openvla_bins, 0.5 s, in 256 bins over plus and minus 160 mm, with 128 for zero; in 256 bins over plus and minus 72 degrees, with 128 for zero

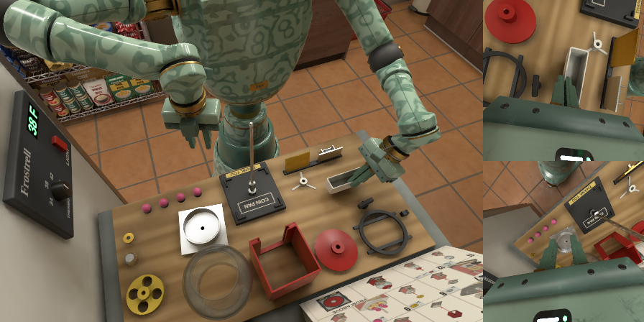R -95 -42 679, 5 55 84, 100 4 -9, 26. L 309 57 810, -46 62 63, -33 -78 53, 2. Base. Camera 792, -4 -55 -84

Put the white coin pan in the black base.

128 128 128 128 128 128 61 38 139 104 128 128 128 0 128 128 128
